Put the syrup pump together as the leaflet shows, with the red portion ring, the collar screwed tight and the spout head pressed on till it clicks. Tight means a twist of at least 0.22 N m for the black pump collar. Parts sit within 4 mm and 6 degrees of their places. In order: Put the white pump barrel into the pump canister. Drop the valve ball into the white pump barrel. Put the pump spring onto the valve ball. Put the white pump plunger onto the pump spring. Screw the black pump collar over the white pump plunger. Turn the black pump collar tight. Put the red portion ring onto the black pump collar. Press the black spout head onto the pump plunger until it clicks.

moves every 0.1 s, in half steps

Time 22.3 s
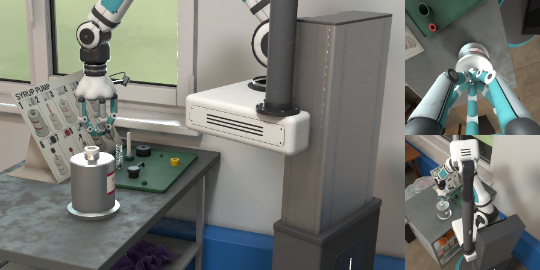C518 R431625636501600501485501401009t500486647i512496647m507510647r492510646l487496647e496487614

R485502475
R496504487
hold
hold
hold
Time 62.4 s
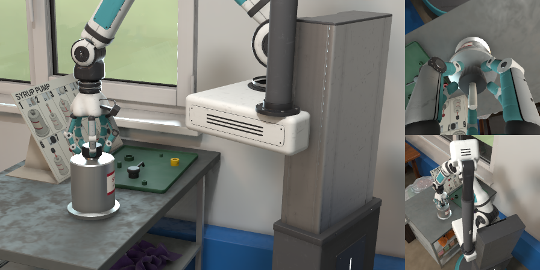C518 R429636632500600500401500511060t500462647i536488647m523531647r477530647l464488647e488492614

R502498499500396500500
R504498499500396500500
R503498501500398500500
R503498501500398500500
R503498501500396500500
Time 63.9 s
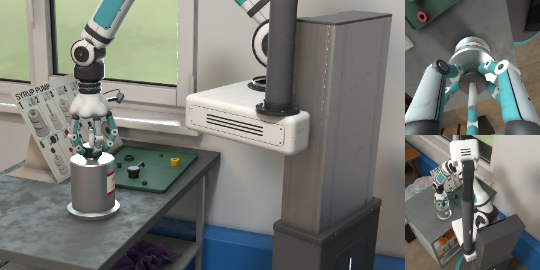C518 R428636632500600500481500402047t500469647i530490646m519525647r482526647l470491646e488492614

R504496499500578500500l508502497
R502496499500596500500m494493497l508501497
R503496501500602500500
R502496499500602500500
R502496499500602500500
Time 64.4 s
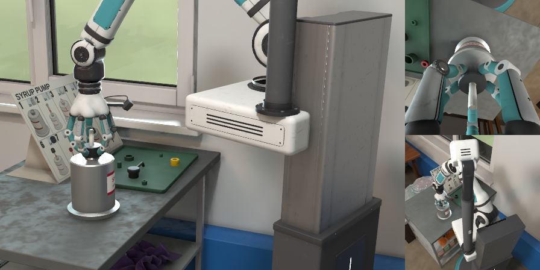C518 R428636632501600500411500454047t500468647i530490646m518525647r482525646l470490646e488492614

R503496501500602500500
R503496501500602500500
R504496499500602500500
R504496499501602502500
R502496499501602502500
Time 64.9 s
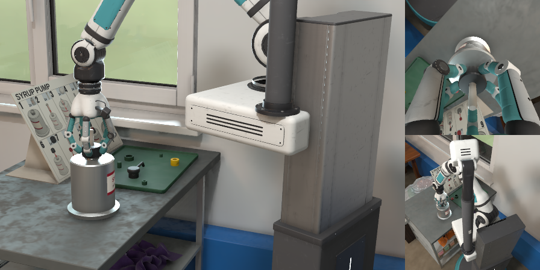C518 R428636632500600500412500547047t500468647i530490646m518526647r482526646l470490646e488492614

R502494499500602500500
R503494501500602500500
R503496501500602500500
R502494499500602500500
R502494499500602500500
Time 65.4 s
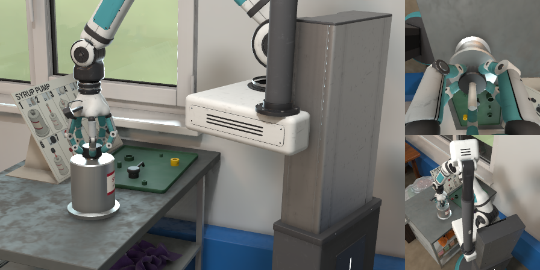C518 R428636632501600500487500599047t500468647i530490646m518526647r482526647l470490646e488492614

R503494501500602500500
R504494501501602502500
R504494499501602502500
R502494499500602500500
R503494501500602500500
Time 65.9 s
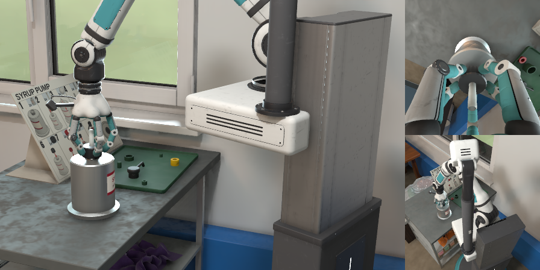C518 R428636632500600500574500567047t500468647i530490646m518526647r482526647l470490646e488492614

R502494499500602500500
R502494499500602500500
R503494501500602500500
R504494501500578500500
R504494499500538500500
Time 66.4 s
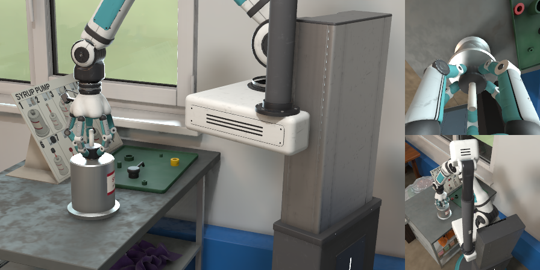C518 R428636632500600500600500491047t500468647i530490646m518526647r482526647l470490646e488492614

hold
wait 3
Rt500504499i497501499m497497499r502497499l504500499
R503494501500498500500t500501500i499500500m500499500r500500501l500501500
R503494501500496500500t500499500i501500500m500501500r500501500l499500500
R503494501500492500500m500501500
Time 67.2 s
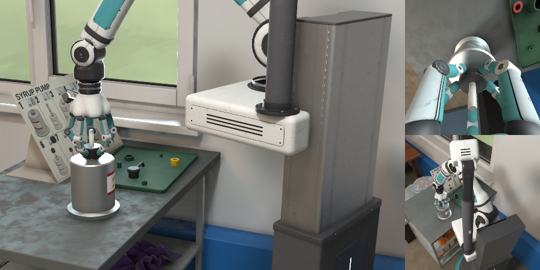C518 R428636632500600500600500491049t500468647i531490647m519526647r481527647l469490647e488492614

R504498499500482500500t500499499m501501499r500501499l499500499
R504502499500466500500t500499500i501499500r499501500l499499500
R503502501500436500500t500495500i505498500m503503500r497504500l495498500
R503500501500410500500i506498500
R504498501500400500500i504499500m502503500l497499500
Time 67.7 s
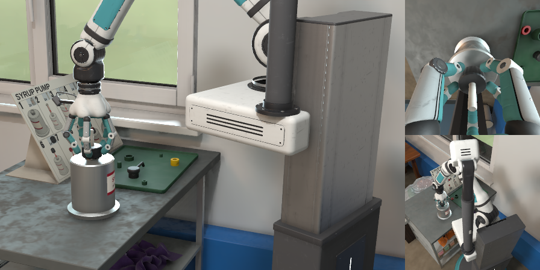C518 R428636632501600500593499537057t500463647i536488646m521529647r479530647l465489647e488493614

R504498499498398501500i501500500
R502498499498396501500i499500500
R503498501500396500500
R503498501500396500500
R504498499498396501500
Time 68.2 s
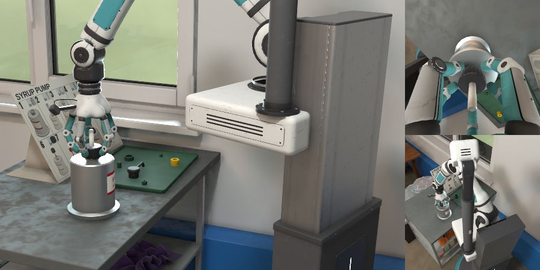C518 R428636632501600500521500598060t500462647i536488646m522531647r478531647l464488647e488493614

R504498499498398501500
R503498501501398502500
R503498501501396502500
R503498501500396500500
R503498501500398500500
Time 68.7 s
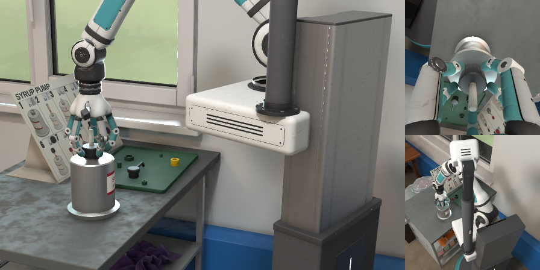C518 R428636632500600500431500572060t500462647i536488646m522531647r478531647l464488647e488492614

R502498499500398500500
R504496499500396500500
R502496499500396500500
R503498501500398500500
R503500501500398500500
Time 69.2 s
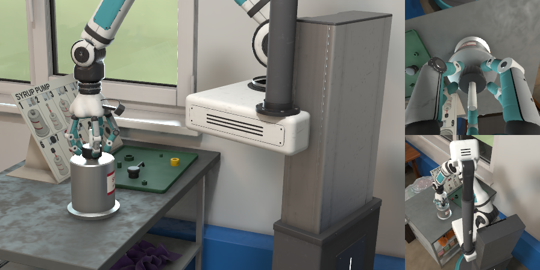C518 R428636632500600500400500493060t500462647i536488646m522531647r478531647l464488647e488492614

R504498501500396500500
R504498499500396500500
R504498499500398500500
R502498499500398500500
R503498501500400500500t500503500i499501500m499498500r501498500l501500500
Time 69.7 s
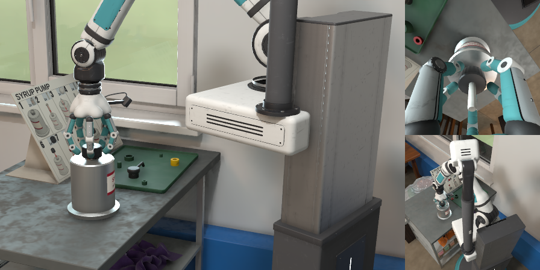C518 R428636632500600500449500414060t500462647i536488646m522531647r478531647l464488647e488493614

R503498501500428500500t500506500i496502500m497495500r503495500l505502500
R503498501500460500500t500506500
R504498499500482500500t500506500i496501500m497495500r503495500l505502500
R504498499500492500500t500506500i496501500m497495500r503495500l505501500
Rt500501499i496501500m499499500r501499500l505501500
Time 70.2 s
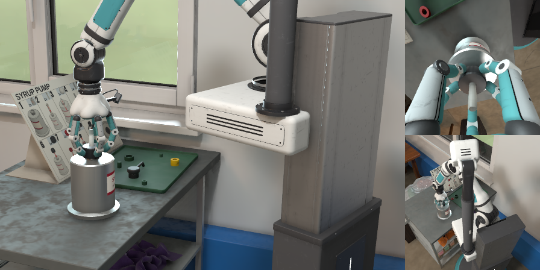C518 R428636632501600500495500400048t500468648i532490647m519526647r481526647l469490647e488493614

R502498499500504500500i498500500l500500499
R502498499501518502500t500507497i496501498m496494497r505494497l505502497
R503498501501534502500t500510497i493503497m494491496r506491496l509503496
R504498501500560500500i493503497
R504496501500586500500
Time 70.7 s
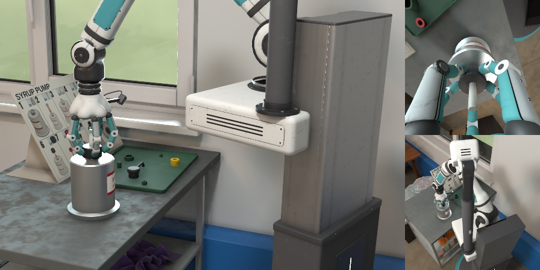C518 R428636632500600500469500405047t500469647i531490646m519526647r482525647l470491646e488493614

R504496499500600500500
R504496499500602500500
R502496499500602500500
R502496499500602500500
R502496499501602502500
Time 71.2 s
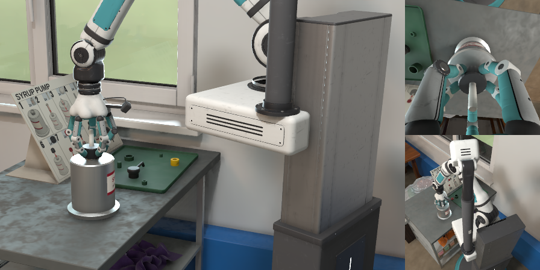C518 R428636632501600500405501470047t500469647i531490646m519526647r482525647l470491646e488493614

R502496499501602502500
R502496499500602500500
R502496499500602500500
R502496499500602500500
R503496501500602500500
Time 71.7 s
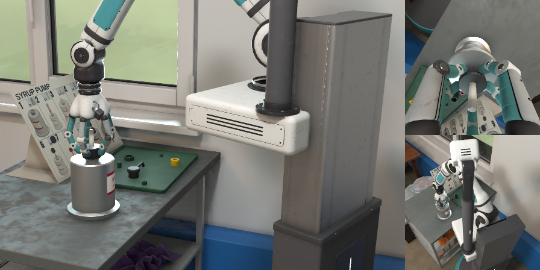C518 R428636632501600500421501561047t500469647i530490646m518526647r481525647l470491646e488493614

R503496501501602502500
R502496499501602502500
R502494499500602500500l508501497
R503494501500602500500
R502496499500602500500
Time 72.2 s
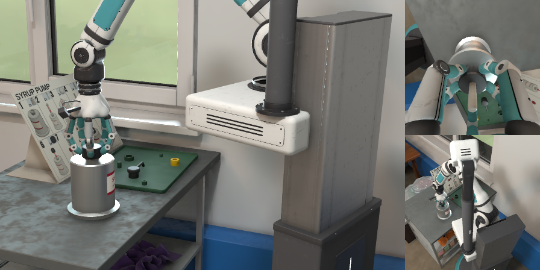C518 R428636632501600500495500600047t500469647i531490646m519526647r481525647l470491646e488493614

R502494499500602500500
R503494501500602500500
R503494501500602500500
R503494501500602500500
R502494499502602499500
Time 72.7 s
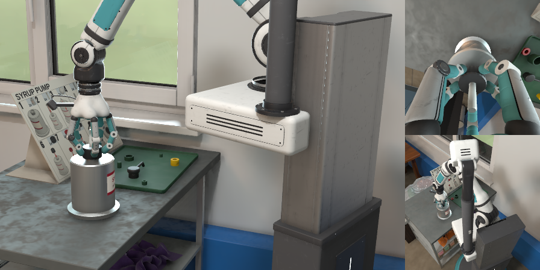C518 R428637632500600499584500554047t500469647i531490646m518526647r481525647l470490646e488493614

R504494499502602499500
R504494501500598500500
R503494501500564500500
hold
hold
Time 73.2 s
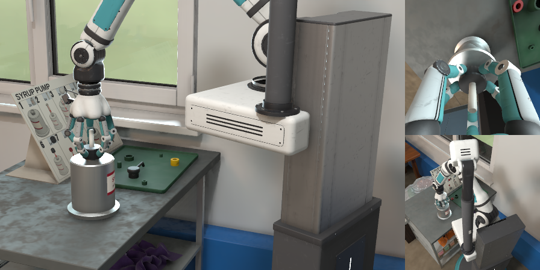C518 R428637632501600500599499490047t500469647i531490646m519526647r481525647l470490646e488493614

R504494501500500500500
Rt500507498i494502498m495493497r504493497l506501498
Rt500503499i498501499m498497499r501497499l502500499
R502494499500498500500t500500499i501500500m500501500r500501500l499500500
R502494499500496500500t500499500r500501500
R504496501500494500500i501500500m501501500r500501500
R504500501500482500500t500499500i501499500r499501500l499500500
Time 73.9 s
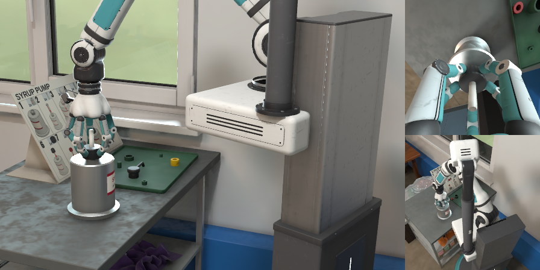C518 R428636632501600500600499493050t500467648i532490646m519527647r480527647l469490647e488493614

R502502499500468500500t500497500i502499500m502502500r498502500l497499500
R502502499500440500500t500493500i506498500m503504500r497504500l494498500
R504500501500412500500t500495499i504498500m503503499r498504499l495498500
R504498501498400501500t500498499i502499500r499502499l498499500
R503498501498398501500
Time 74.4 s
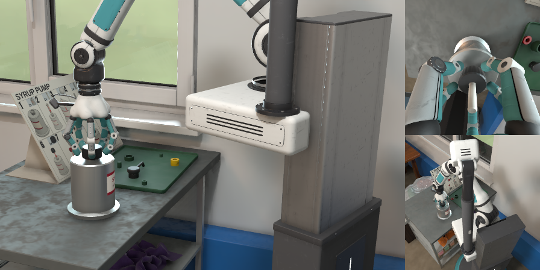C518 R428637632501600500585499553060t500461647i537488647m522530647r478531647l463488647e488493614

R502498499501396502500
R504498499501396502500
R504496499500396500500
R503498501500398500500
R503498501500398500500
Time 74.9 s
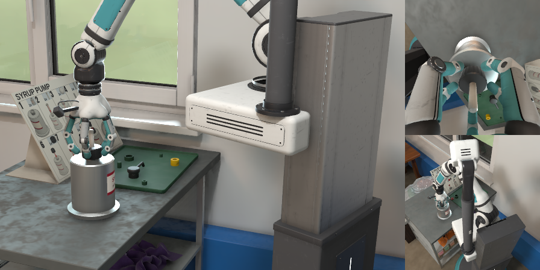C518 R428637632500600500504500600060t500461647i537488647m523531646r478531646l464488647e488493614

R503498501500396500500
R503498501498396501500
R502498499498398501500
R502498499500398500500
R502498499500396500500
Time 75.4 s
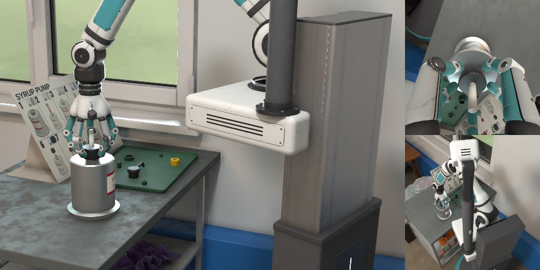C518 R428637632500600500420500560060t500461647i537488647m523531646r478531646l464488647e488493614

R504498501500396500500
R504498501500398500500
R503498501500398500500
R502498499500396500500
R502498499500396500500
